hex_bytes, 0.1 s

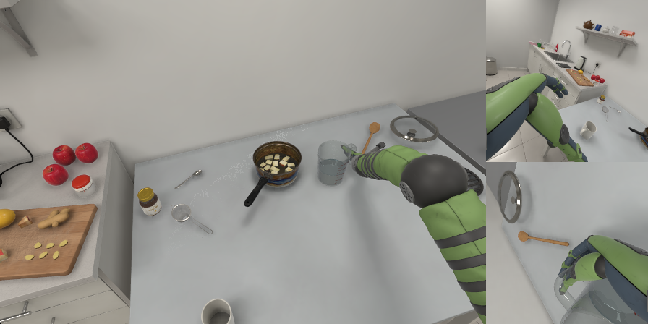R 351 787 852, -26 18 95, 54 84 -2, 14, tips 10 24 146, 23 50 144, 7 56 145. L -25 468 -87, -4 62 79, 99 12 -5, 118, tips 15 27 141, 23 -110 144, 6 -110 144. Camera 1636, -6 69 72, 100 9 0

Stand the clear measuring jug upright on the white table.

7FA8128008038007BDEA1800800800800800800800800800800800800800800800000800800800800800800800800800
